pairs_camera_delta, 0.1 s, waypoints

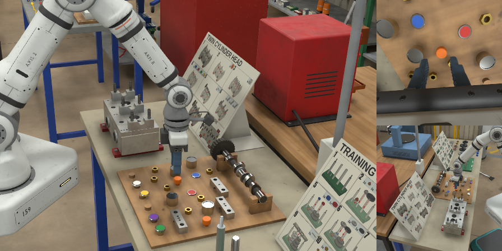R -34 112 1550, -3 89 46, 15 46 -88, 36. Base. Camera 871, 2 -89 -46

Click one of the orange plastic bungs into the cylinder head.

position x=+3 y=+16 z=+5 rotation rx=+0.0 ry=-1.1 rz=-1.1 | base forward=+0 left=+0 turn_left=+0.0
